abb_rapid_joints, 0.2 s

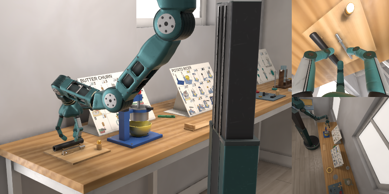R joints 33 34 69 -38 -89 -111, 465 -329 68, 0 0 -100, 27 96 0, 40, tips 0 -28 152, 25 14 152, -25 14 152. Torso joints 768. Base. Camera 215 1206 567, -4 -98 -21, -100 4 0
MoveAbsJ [32.9,33.6,68.8,-37.8,-88.8,-111.2], vmax, fine, tool0;
g_MoveTo 39.8;
Set_thumb [0.0,-27.7,152.3];
Set_index [24.6,14.2,151.9];
Set_middle [-24.7,14.3,152.1];
Set_torso [767.5];
Set_base [0.0,0.0,0.0];

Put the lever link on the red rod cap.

MoveAbsJ [32.7,31.9,68.7,-37.4,-86.4,-110.9], vmax, fine, tool0;
g_MoveTo 40.0;
Set_index [24.5,14.4,151.9];
Set_middle [-24.7,14.5,152.0];
